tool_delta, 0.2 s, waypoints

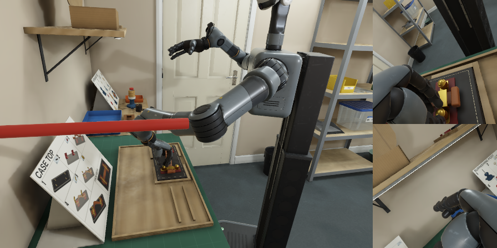R -25 111 1180, -50 40 -77, -82 5 57, 96, tips 17 -13 122, 29 106 123, 6 107 125, -18 107 121. L -78 563 879, 0 100 -2, -78 -1 -63, 12, tips 17 -34 123, 25 -61 125, 6 -62 124, -13 -41 62. Base. Camera 1440, 2 38 92, 100 -5 0

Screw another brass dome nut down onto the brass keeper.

R500499500 L503499501500500401501t500502500i500499500m500499500r500501504 B500500500
